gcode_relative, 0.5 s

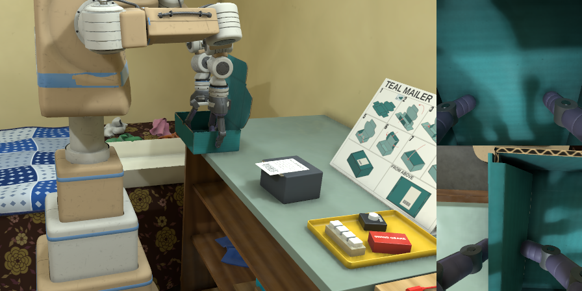R 385 -50 853, 0 0 -100, 1 100 0, 22, tips 0 -20 144, 0 18 144. L 387 63 839, -1 -21 -98, 100 -2 -1, 65, tips 0 41 146, 0 -41 147. Base. Camera -111 -1331 1336, 35 87 -34, 94 -35 5

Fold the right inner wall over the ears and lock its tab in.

T1 G91 G1 X-0.3 Y-4.0 Z-2.1 A0.0 B0.0 C0.0 S5.1
T1 M100 (index) 0.0 -1.9 -0.5
T2 G91 G1 X0.0 Y0.3 Z0.0 A0.0 B0.0 C0.0 S67.3
T2 M100 (thumb) 0.0 -1.0 -1.2
